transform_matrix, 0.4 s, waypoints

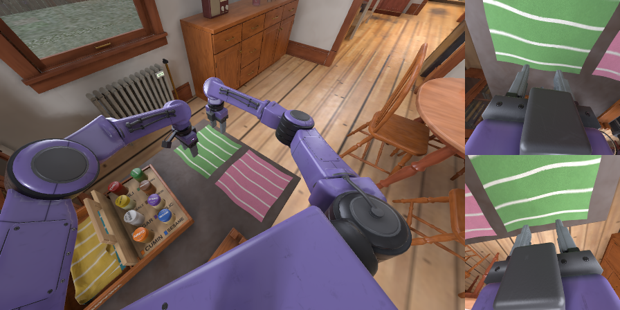R 646 -202 86, 0 0 -100, 91 41 0, 52. L 571 -36 85, 0 1 -100, -91 -41 0, 52. Base. Head -25 55. Camera 116 -31 639, 52 -24 -82, -42 -91 0
right matrix: -0.413 0.911 -0.005 0.646 0.911 0.413 0.003 -0.202 0.004 -0.003 -1.000 0.086; gripper: 0.052
left matrix: 0.413 -0.911 -0.004 0.571 -0.911 -0.413 0.008 -0.036 -0.009 0.001 -1.000 0.085; gripper: 0.052
base: 0.000 0.000 0.000
head: -0.437 0.960

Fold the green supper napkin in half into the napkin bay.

right matrix: -0.412 0.911 0.002 0.647 0.911 0.412 -0.001 -0.202 -0.001 0.001 -1.000 0.012
left matrix: 0.413 -0.911 0.002 0.571 -0.911 -0.413 0.006 -0.036 -0.005 -0.004 -1.000 0.019
head: -0.437 0.959
